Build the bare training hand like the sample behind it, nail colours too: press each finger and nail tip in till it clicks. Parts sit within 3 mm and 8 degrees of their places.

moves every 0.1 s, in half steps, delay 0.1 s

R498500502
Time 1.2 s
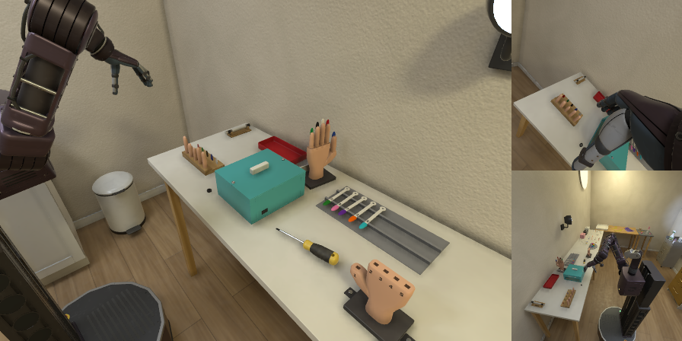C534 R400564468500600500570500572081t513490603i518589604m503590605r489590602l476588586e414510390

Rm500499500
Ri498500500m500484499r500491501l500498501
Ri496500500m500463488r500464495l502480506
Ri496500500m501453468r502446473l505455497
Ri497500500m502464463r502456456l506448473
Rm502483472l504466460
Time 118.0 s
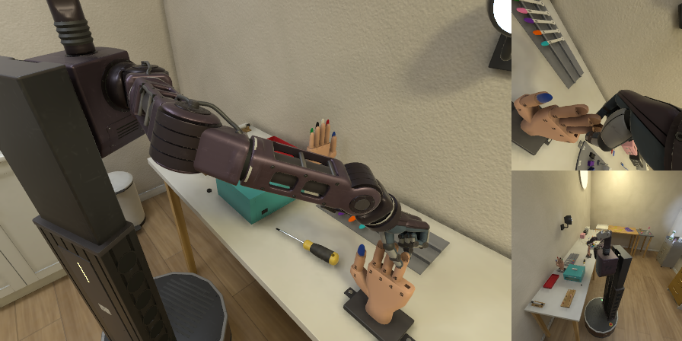C534 R558607341522592466583501556009t511524604i513554605m506538553r492536548l482535543e467544345

R480442533500486500500t501487500i500511500m500499506r500498505l500498505
R466442554500474500500t501491500m500500505r500499503
R452454576500462500500m499500505r500497504l500499502
R443468590500454500500t501500500m499500504r500499503l500500501e455504483
R439482597502450501500l501500501
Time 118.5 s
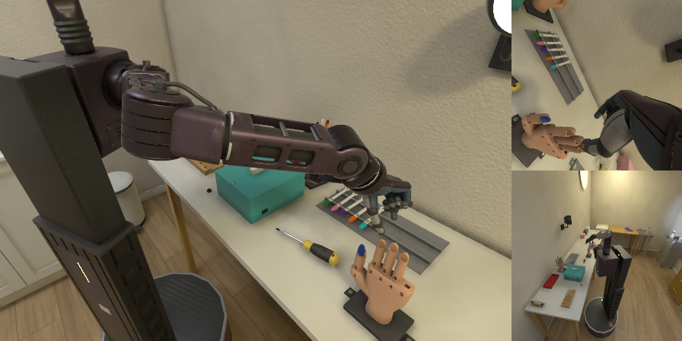C534 R549594355530591473566501575025t512513604i513565605m505537560r492533553l482533547e458538342

R438492598502450501500m500500502r500501502l501500503
R438500598501450503500l500500501
R435504599501450503500l500500501e481522492
R435506599502448501500m500500501e489530494
R437508596502450501500e497528496
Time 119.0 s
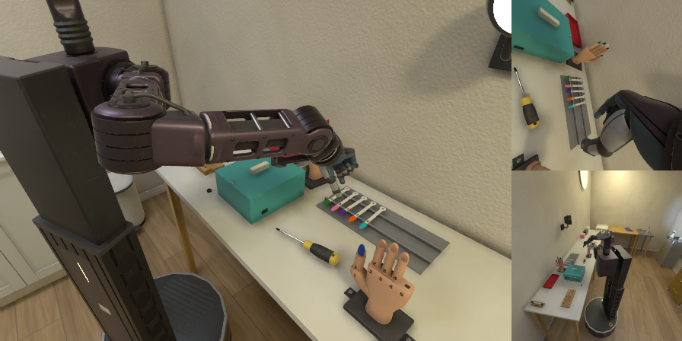C534 R533593381538592488527501596025t513513604i513565605m505537562r492534555l482533550e451542339

R435510596501450503500e506522501
R435514596501450503500e516518504
R435516595501450503500e522518505
R434516594501450503500e527518505
R435518592501450503500e537520511
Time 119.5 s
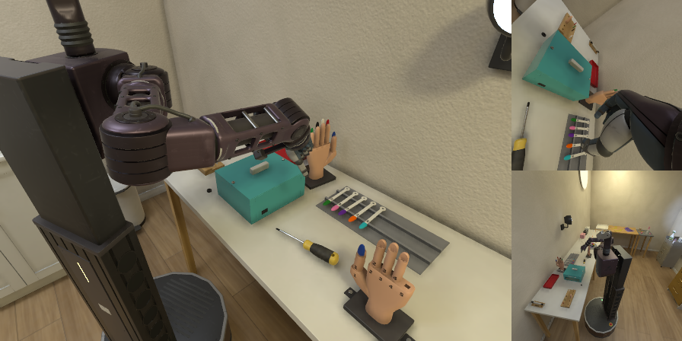C534 R516597405538592506482501598025t513513604i513565605m505537563r492534555l482533550e455546340

R435518592501450503500e546514516
R433518591501450503500e553514519
R432518588499452502500
R433520587500452500500
R432522588501452503500
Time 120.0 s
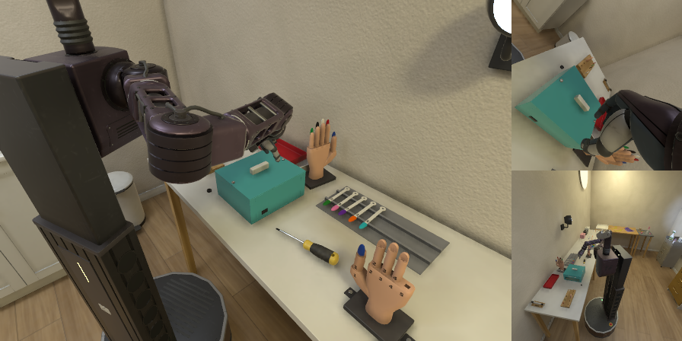C534 R497603431530593523438501578025t513513604i513565605m505537563r492534555l482533550e469548346

R432522588501452503500e585510553
R432524588499450502500e590512569
R430524587500450500500e593510584
R430524587500452500500e587510599
R429524586500452500500
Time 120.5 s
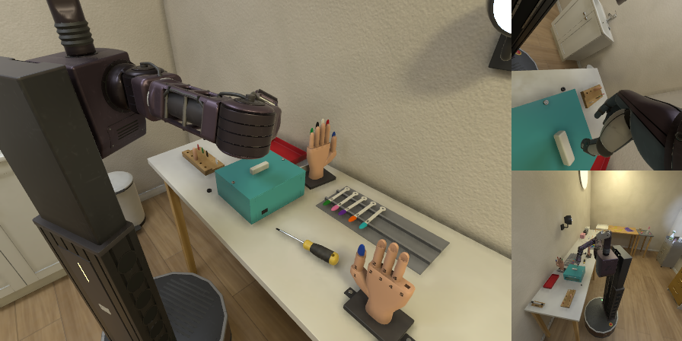C534 R480608452518593532412501547025t513513604i513565605m505537563r492534555l482533550e493550366

R427526586499452502500
R428528584499452502500
R429528582500454500500
R426526583500454500500e535514650
R424528582500452500500e520514654
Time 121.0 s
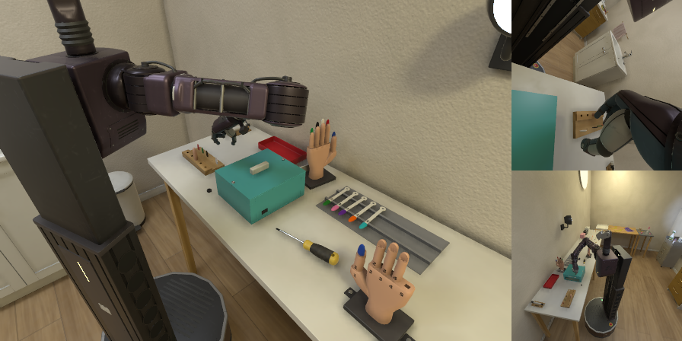C534 R461616474502594535400500506025t513513604i513565605m505537563r492534555l482533550e509554403

R424530582500452500500e503518651
R425530580500452500500e486522649
R426530578500454500500e470530640
R424532577500454500500e455536635
R424534573500454500500e444532625
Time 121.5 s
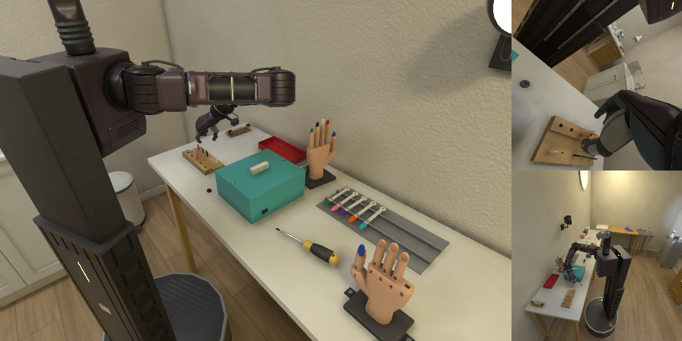C534 R441624495487594532407500463025t513513604i513565605m505537563r492534555l482533550e504561442

R429534569500458500500e435534613
R440532556500466500500
R457528543501476498500
R475524521501486498500
R490516506
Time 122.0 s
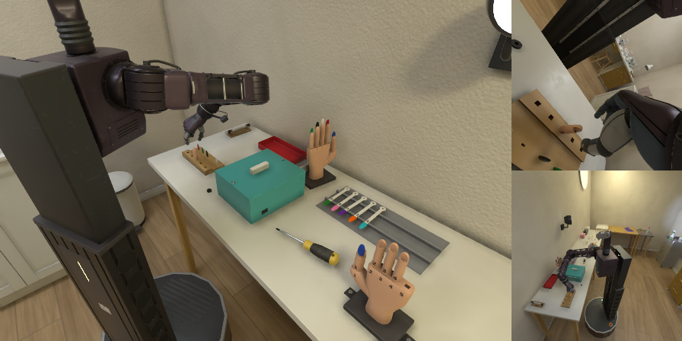C534 R428633508479594527421500439025t513513604i513565605m505537563r492534555l482533550e490568463

R498510499
hold
R498500499
hold
hold
hold
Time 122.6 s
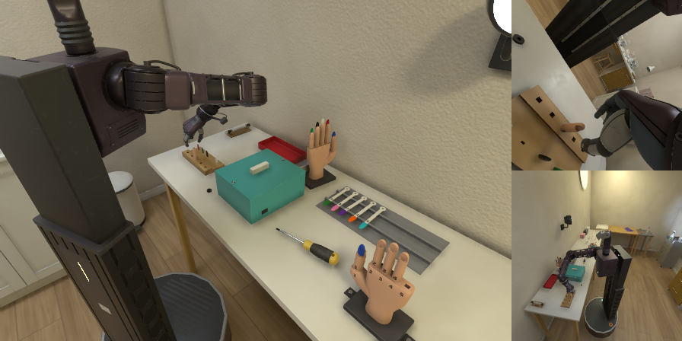C534 R428634508479594527421500439025t513513604i513565605m505537563r492534555l482533550e489569463

hold
R497500496
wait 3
R496518498t500505500i500495500
R496536498
R498542499i500495500
